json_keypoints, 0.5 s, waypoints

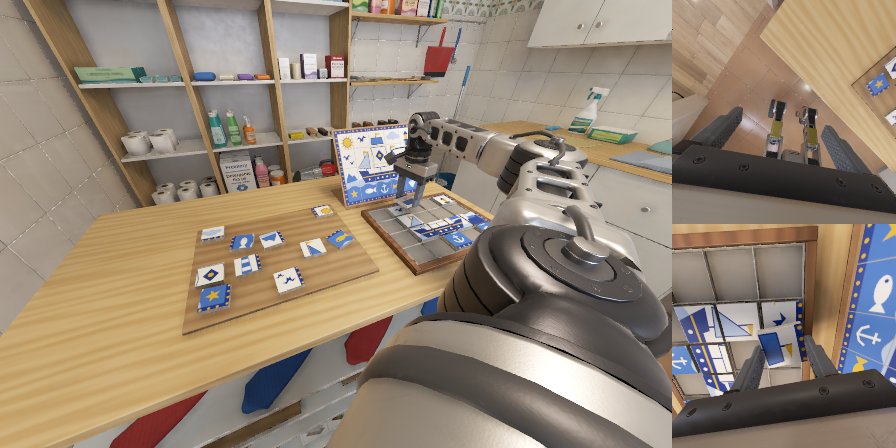R 296 -677 57, 0 1 -100, 95 -33 0, 54. L 377 145 246, 0 0 -100, 0 -100 0, 110. Base. Head -52 36. Camera 94 -69 391, 50 -64 -58, -78 -62 0
{"right": {"points": [295.1, -677.6, 176.7, 260.6, -664.5, 56.6, 330.5, -688.6, 56.7]}, "left": {"points": [376.4, 144.7, 366.1, 376.6, 79.7, 246.2, 376.4, 209.7, 246.1]}, "base": [0.0, 0.0, 0.000], "head": [-0.902, 0.621]}

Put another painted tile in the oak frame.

{"right": {"points": [277.4, -703.7, 168.2, 249.8, -687.8, 48.0, 306.4, -719.6, 48.3]}, "left": {"points": [376.5, 144.8, 366.1, 376.6, 79.8, 246.1, 376.5, 209.8, 246.1]}}
